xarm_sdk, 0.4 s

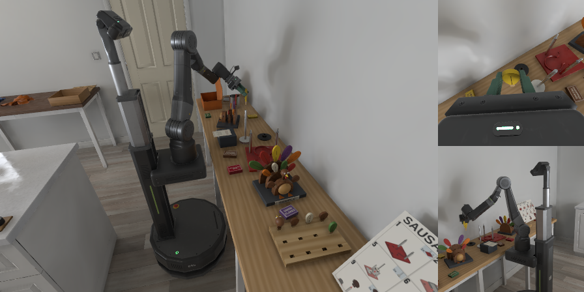R 503 249 284, 66 -39 -64, -50 -86 0, 37. Base. Camera 107 -1051 744, 13 84 -53, 98 -19 -5
arm.set_servo_cartesian([503.2, 249.0, 284.3, 180.0, -50.1, -30.2])
arm.set_gripper_position(284)
base.move(0.0, 0.0, 0.0)

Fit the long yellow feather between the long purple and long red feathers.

arm.set_servo_cartesian([485.7, 365.2, 252.8, 179.9, -49.7, -23.1])
arm.set_gripper_position(0)
base.move(0.0, 0.2, 0.0)
